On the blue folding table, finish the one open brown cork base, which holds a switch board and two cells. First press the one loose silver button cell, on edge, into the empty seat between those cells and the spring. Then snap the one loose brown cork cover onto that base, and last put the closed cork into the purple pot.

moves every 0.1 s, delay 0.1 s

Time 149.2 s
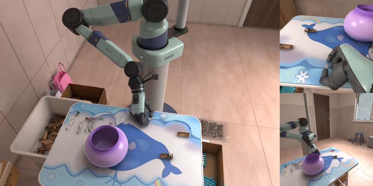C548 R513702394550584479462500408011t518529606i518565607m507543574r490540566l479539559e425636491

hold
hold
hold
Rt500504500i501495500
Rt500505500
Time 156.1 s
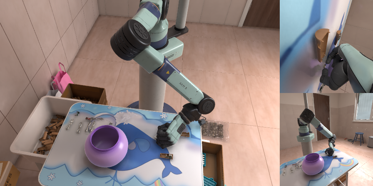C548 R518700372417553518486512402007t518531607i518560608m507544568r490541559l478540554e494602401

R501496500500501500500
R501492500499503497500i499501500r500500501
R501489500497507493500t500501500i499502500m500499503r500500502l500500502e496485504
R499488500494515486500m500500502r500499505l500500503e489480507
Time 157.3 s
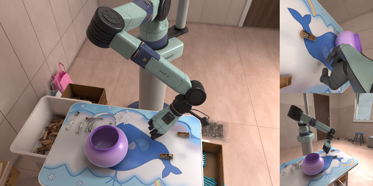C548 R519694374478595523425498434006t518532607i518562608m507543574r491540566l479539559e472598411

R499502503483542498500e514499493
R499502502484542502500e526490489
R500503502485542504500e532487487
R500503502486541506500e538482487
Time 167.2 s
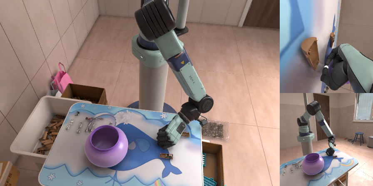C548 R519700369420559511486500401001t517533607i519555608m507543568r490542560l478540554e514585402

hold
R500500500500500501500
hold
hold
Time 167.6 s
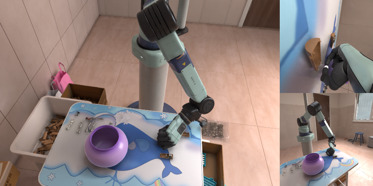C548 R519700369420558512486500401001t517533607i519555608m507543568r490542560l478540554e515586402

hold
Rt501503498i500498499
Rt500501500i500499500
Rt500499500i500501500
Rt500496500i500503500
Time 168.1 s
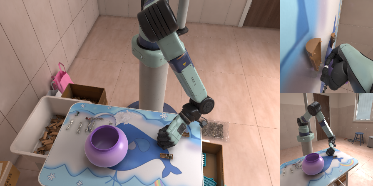C548 R519700369419558512486500401001t518533607i519555608m507543568r490542560l478540554e515586402

Rt500494500i500506500
Rt500496500i499509500m500500503r500500502l500500502
Rt500499499m500500505l501499503
Rl501498503
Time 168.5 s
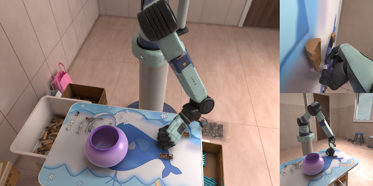C548 R519700369420558512486500401010t518528607i518563608m507543569r490542562l478540555e515586402

Rm499500503r500500502l500499503
Rl500500502
Rm500500501r500500502
R500498500m500500501r500499501l500500501
R501496500500501499500r500499501
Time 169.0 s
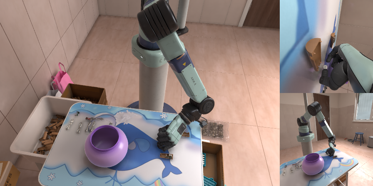C548 R519700369420558512486500401011t518529606i518565608m506543573r490542564l479539559e515586402

R501492500499503496500
R501489500498507492500t500502500i500499499r500499501
R499487500496514484500t500503499i500497498m500500499r500499500l501501499
R498488501493521476500t500503500i500497500m500501500r500500501l501500500
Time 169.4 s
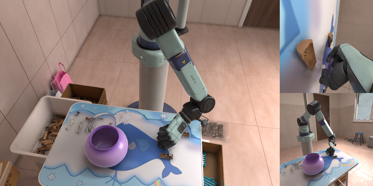C548 R520697369424563515481500402010t518529606i518565608m506543574r490540566l478539559e511582404

R496490502489527470500t500501500i500498500r500500499e451483515
R495491502486530469500t500501500i500498500m500500497r500500498l500500498e449486517
R495493502483533472500t500499500i500499500m500500501r499500500l500501500e456490516
R496495503481535477500t500501499i500497499m500500499r500500499l500501499e467494513
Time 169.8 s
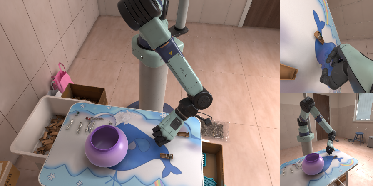C548 R520695370456587524451499413006t518532606i518562607m506544572r490540564l479539558e494576409

R497498504480538484500t500501500i500500501m500500502r500500502l500500502e482501505
R497500504481540491500e494507499
R498503504482542497500t500500501e505512493
R499504504483543500500i500501500e510516490
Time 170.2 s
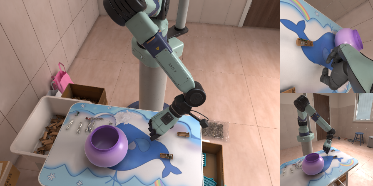C548 R520694371483597515417494445005t518532606i518561608m506543574r490540566l479539560e490578410

R500504504484542503500e514517488
R500503503486539505500e514517489
R500503503489530505500e512515491
R501502502493521504500
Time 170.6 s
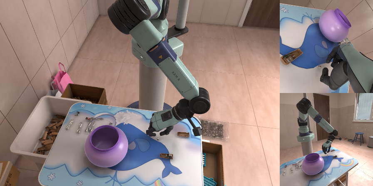C548 R520696372485599504401485493006t518532607i518562608m506544574r490540566l479539560e495583406

R500501501496512503500
R500500500
hold
hold
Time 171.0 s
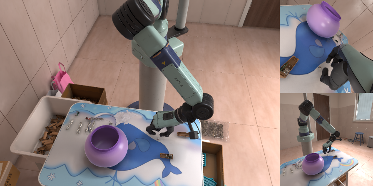C548 R520696372482598501402482508006t518532607i518562608m506544574r490540566l479539560e496585405

R500503498
R500505497500501500500
R500509495
R500510496500502499500
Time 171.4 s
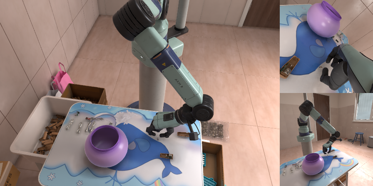C548 R520697371482598501402482509006t518532607i518562608m506544574r490540566l479539560e497586404

R500510497
R500507498
R500504499500500500500
hold
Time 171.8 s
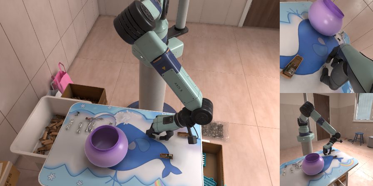C548 R520700370483598502402483510006t518532607i518562608m506544574r490540566l479539560e497588404

hold
Rt500505500i500495500
hold
Ri501494500
Ri501494500
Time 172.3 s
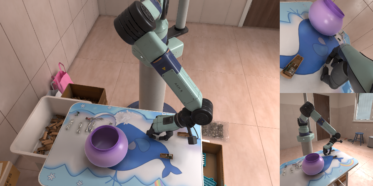C548 R520700370483598502402482510000t518536607i518558608m506543574r490540566l479539560e497588404

Ri501494500
Rt500501500
Rt500499499i500499499
Rt500501497i500497497m500500498r500500498l500500498
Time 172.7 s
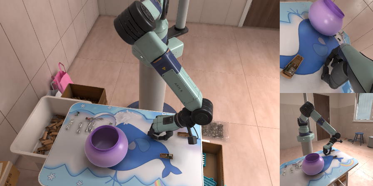C548 R520700370483598502402482510000t518537607i519553609m506543574r490540566l479539560e497588404

Rt500502497m500500497r500500497l501500497
Rt501504498i501496498m500500497r500500497
Rm500500497r500500497l501500497
Rm500500497r500500497
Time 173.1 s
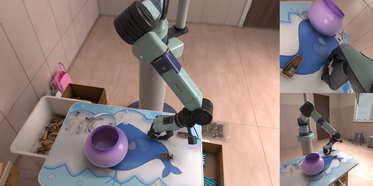C548 R520700370483598502402482510000t518536605i519553608m506544571r490540563l479539557e497588404

Rt500504499m500500497r500500497l500500498
Rm500500497r500500497l500500498
Rt500503499i500497499
Rt500501499i500499499m500500501r500500501l501500500
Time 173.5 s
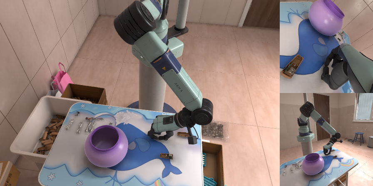C548 R520700370483598502402482510000t518537606i520553608m506544567r490540560l479539554e497588404

Rt500499500i500501500m500500502l500500501
Rt500496500i500503500
Rt500495501i500505500l500500501
Rt500497500i499506500m500500501r500500501l500500501
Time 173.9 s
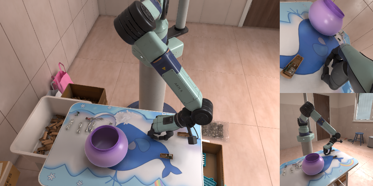C548 R520700370483598502402482510000t518534606i519555608m506544569r491540561l479539555e497588404

Rt500501500i499505500m500500503r500500502l500500502
Rt500501500m500500504r500501503
Rm500500502r500501503l500500502
Rm500500502r500500502
